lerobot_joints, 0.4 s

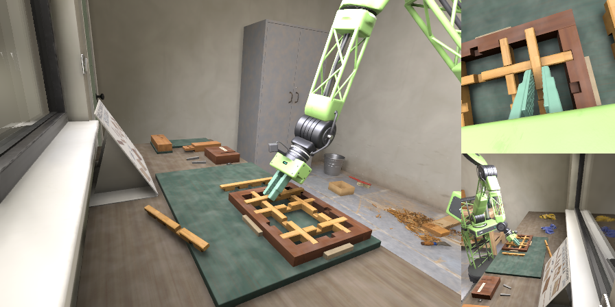R joints 9 39 131 130 30 14, 778 -18 42, 53 30 -79, 50 -87 0, 14. Torso joints 627. Base. Camera 859 613 365, 5 -96 -29, -100 -6 5
{"j1.pos": 8.8, "j2.pos": 38.6, "j3.pos": 130.7, "j4.pos": 130.1, "j5.pos": 29.8, "j6.pos": 13.6, "grip.pos": 14, "t1.pos": 627.1, "forward.pos": 0.0, "left.pos": 0.0, "turn_left.pos": 0.0}

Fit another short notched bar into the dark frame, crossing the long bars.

{"j1.pos": 9.2, "j2.pos": 39.7, "j3.pos": 131.5, "j4.pos": 132.4, "j5.pos": 33.1, "j6.pos": 10.6, "grip.pos": 0, "t1.pos": 627.1, "forward.pos": 0.0, "left.pos": 0.0, "turn_left.pos": 0.0}
